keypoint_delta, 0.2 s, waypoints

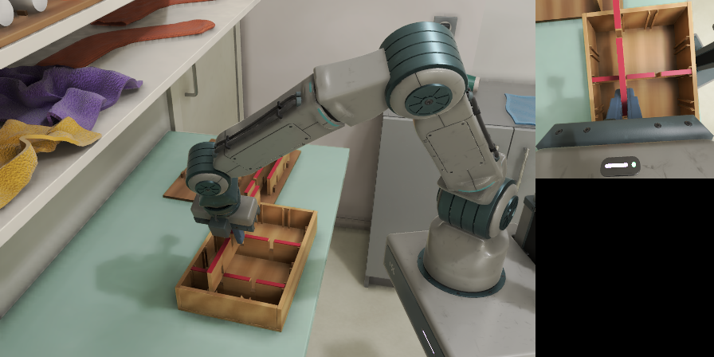R -71 622 795, 12 91 39, 96 0 -29, 7. Base. Camera 1561, -1 53 85, 100 1 0

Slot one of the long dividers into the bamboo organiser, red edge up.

R499507498507499500493499504 B500500500
